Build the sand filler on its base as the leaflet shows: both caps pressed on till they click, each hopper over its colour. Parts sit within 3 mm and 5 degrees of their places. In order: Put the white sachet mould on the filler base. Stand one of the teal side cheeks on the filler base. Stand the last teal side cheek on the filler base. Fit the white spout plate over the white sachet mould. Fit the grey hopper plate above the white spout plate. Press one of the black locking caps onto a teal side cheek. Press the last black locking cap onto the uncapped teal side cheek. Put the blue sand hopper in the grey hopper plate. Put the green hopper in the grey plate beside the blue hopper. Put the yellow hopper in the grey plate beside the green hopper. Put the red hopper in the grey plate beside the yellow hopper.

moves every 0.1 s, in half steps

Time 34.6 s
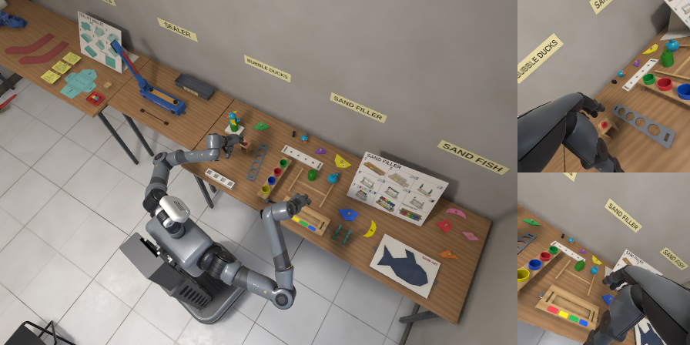C563 R518866393500600501567499574096t517487622i529606624m506607625r482607621e503867297 L443894489500600501434500425096t517513622i529394623m506393625r482393621e348891470

hold
R500496500 L500496500
R500488500e500488500 L500488500e500488500
R500476500e500476500 L500476500e500476500
R500464500e500466500 L498466499e500466500
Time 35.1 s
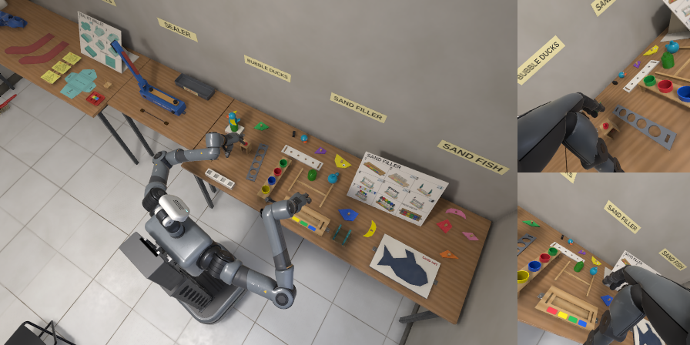C563 R518863393500600501567499574096t517487622i529606624m506607625r482607621e503864297 L443891490500600500434500425096t517513622i529394623m506393625r482393621e348889470

R498456499e502460501 L498456499e502460501
R498450499e502456501 L500450500e504456501
R500452500e502454501 L500452500e503456500
R500454500e500454500 L500454500e500454500
R500458500e500456500 L500456500e500454500
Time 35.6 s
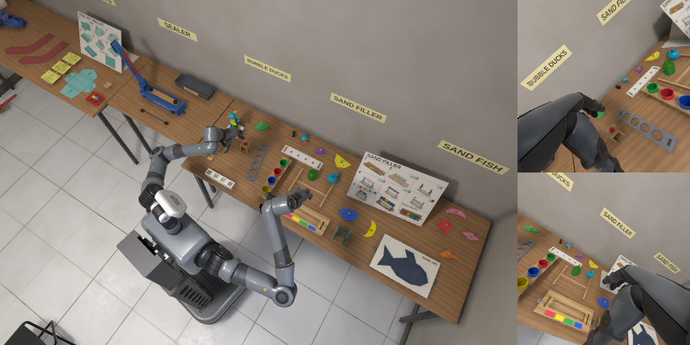C563 R518849393500600501567499574096t517487622i529606624m506607625r482607621e503853297 L443877489500600500434500425096t517513622i529394623m506393625r482393621e348877470

R500458500e500458500 L500456500e500456500
R500458500e500458500 L500458500e500458500
R500458500e500456500 L500458500e500458500
R500458500e500456500 L500458500e500458500
R500458500e500458500 L500456500e500458500
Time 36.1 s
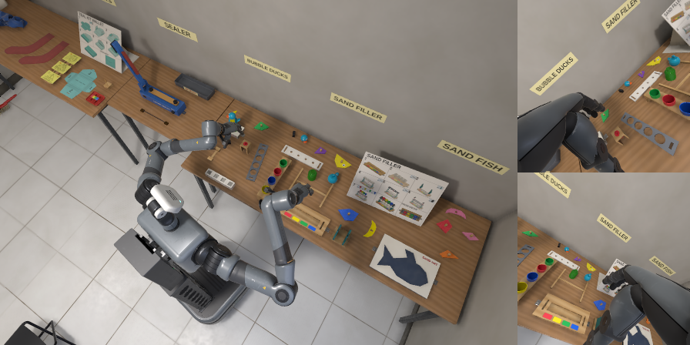C563 R518837393500600501567499574096t517487622i529606624m506607625r482607621e503841297 L443866489500600500434500425096t517513622i529394623m506393625r482393621e348865470

R498458499e500458500 L500458500e500458500
R498460499e500460500 L500460500e498458499
R500456500e500456500 L498458499e500456500
R500456500e500456500 L498456499e500458500
R500458500e500458500 L500458500e500460500
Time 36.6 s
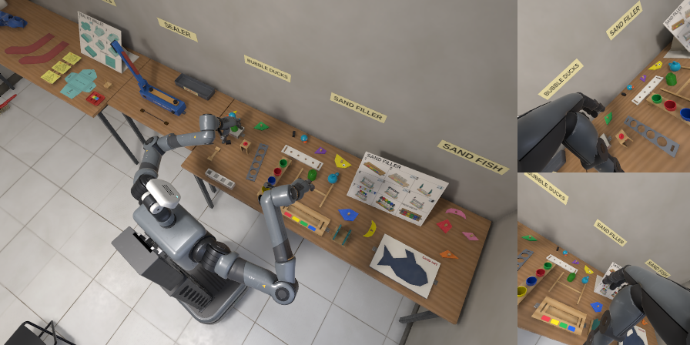C563 R518827393500600501567499574096t517487622i529606624m506607625r482607621e503829297 L443855489500600500434500425096t517513622i529394623m506393625r482393621e348854470

R499460502e500460500 L500460500e500460500
R500464500e500462500 L500466500e498462499
R500474500e498470496 L500474500e494466498
R500488500e498486496 L500486500
R500496500
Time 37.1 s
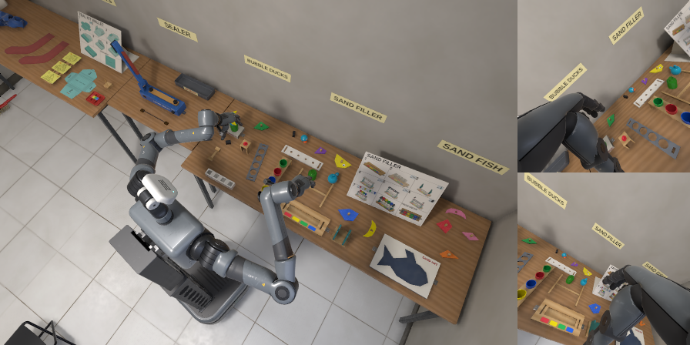C563 R518819393500600501567499574096t517487622i529606623m506607625r482607621e503821297 L443847489500600501434500425096t517513622i529394623m506393625r482393621e348845470

hold
hold
hold
hold
hold
Lr501508501
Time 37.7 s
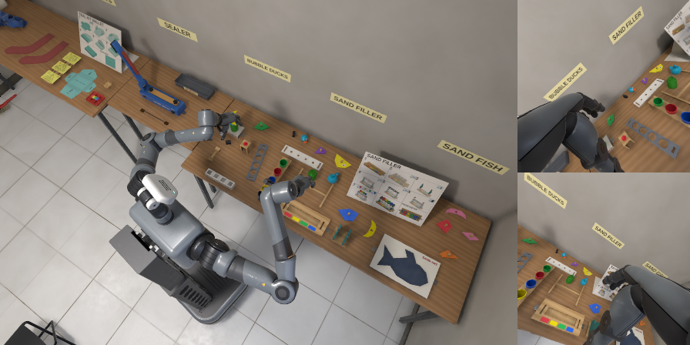C563 R518819393500600501567499574096t517487622i529606623m506607625r482607621e503821297 L443848490500600500434500425096t517513622i529394623m506393625r482393621e348845470

Lr503537497
Lr505562472
Lr504553453
Lr501526453
hold
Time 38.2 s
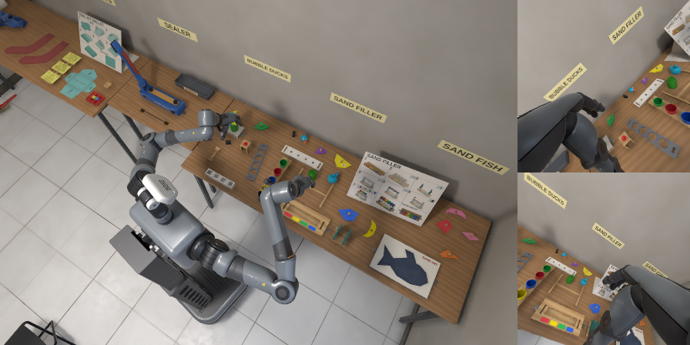C563 R518819393500600501567499574096t517487622i529606623m506607625r482607621e503821297 L443848490500600501434500425096t517513622i529394623m506393625r487460577e348845470

Lr500500491
Lr500500497
L498510499t500495501i499505501m500506500
L493526496500498500500t500489502i499511501m500511500
L486550495500496500500t500486502i499511501m500512500
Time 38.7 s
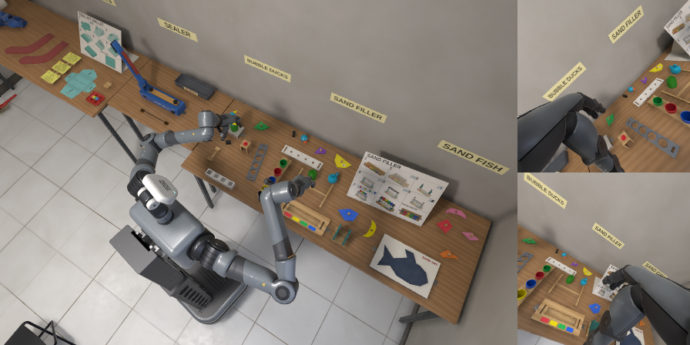C563 R518819393500600501567499574096t517487622i529606623m506607625r482607621e503821297 L443850489500600500434500425093t517509623i528400625m506399625r487460567e346846469

L479574497500494500500t500489501i499512500m500512500
L476592495500492500500i500505500m500505500
L473602495500490500500i500504500m500505500
L471604493498492499500i500500499m500501500
L473604492498492499500t500494501i499508500m500508500r500499498
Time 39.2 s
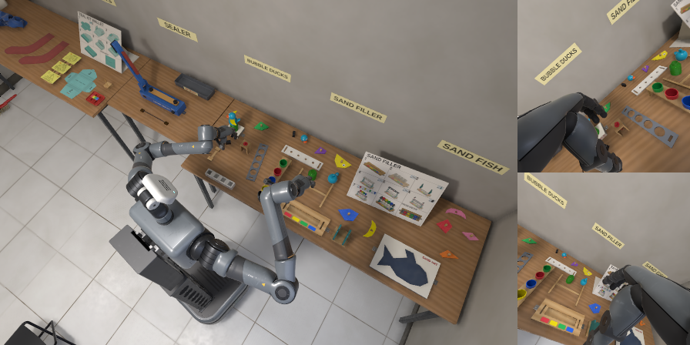C563 R518819393500600501567499574096t517487622i529606623m506607625r482607621e503821297 L437872488500600500439500421070t517497624i527411625m506410625r487460567e334855462

L473604492500492500500t500500499i500501500m500502500r500500499
L473604495500492500500t500496500i500503501m500502500e462524467
L473602495500490500500t501480499i499508500m500508499r500500498e467522468
L476594495500492500500t500499500i500498500m500498500r500500501e474522469
L481576494500494500500t500505499r500500501e483518474
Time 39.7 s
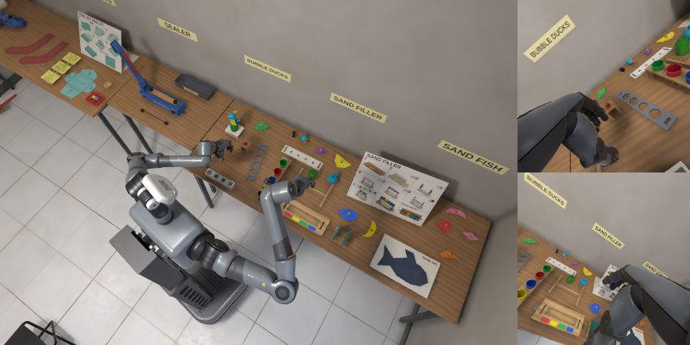C563 R518819393500600501567499574096t517487622i529606623m506607625r482607621e503821297 L429902486500600500446500416050t518484624i527418625m506418624r487460565e325862453

L487548497500496500500
L493526499
hold
hold
hold
hold
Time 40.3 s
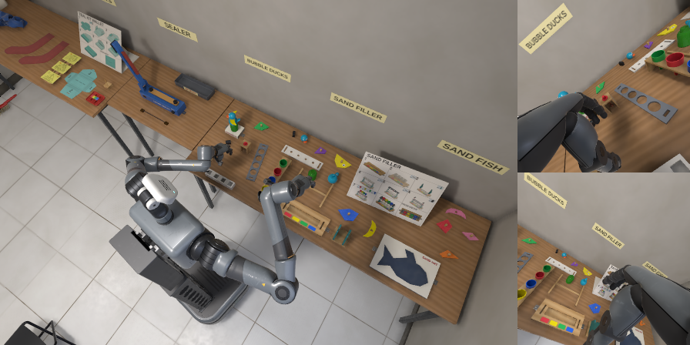C563 R518819393500600501567499574096t517487622i529606623m506607625r482607621e503821297 L427909486500600500447500415066t517494623i527412625m506412625r487460567e324864450

B499500500
B490500500
B476500500
B463500500
L491492489 B459500500
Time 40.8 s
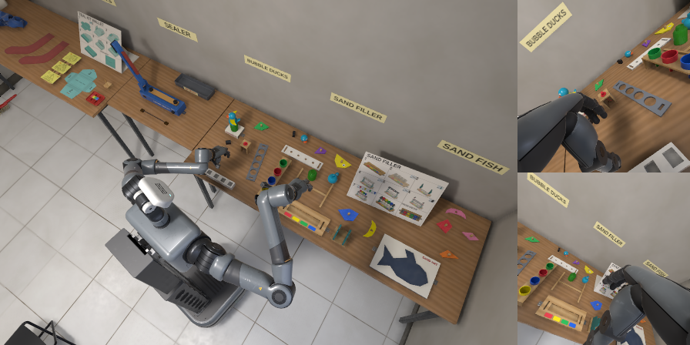C563 R513820388500600500567500574096t517487622i529606623m506607625r482607621e497821290 L422910480499600500447499415066t517494623i527412625m506412625r487460567e318864444

B464500500
B479500500
hold
hold
hold
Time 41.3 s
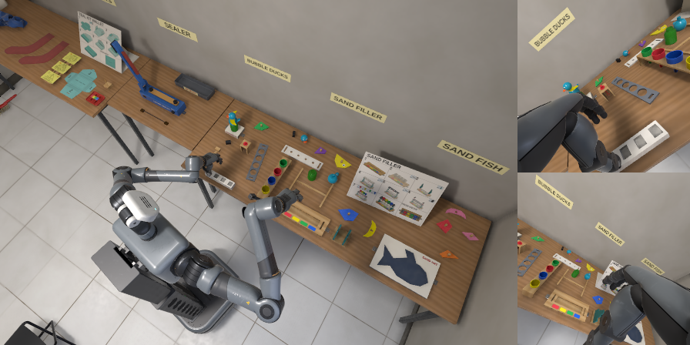C563 R506819379500600501567499574096t517487622i529606623m506607625r482607621e490821283 L414909471500600500447500415066t517495623i527412625m506412625r487460567e311864436

hold
hold
hold
hold
hold
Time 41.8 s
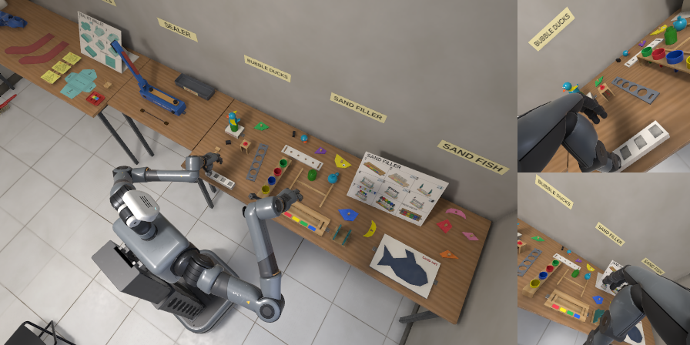C563 R505819378501600501567499574096t517487622i529606623m506607625r482607621e490821283 L414909471500600500447500415066t517495623i527412625m506412625r487460567e311864436

L505516504
L502528501
L500546500
L500562503500498500500
L502570504
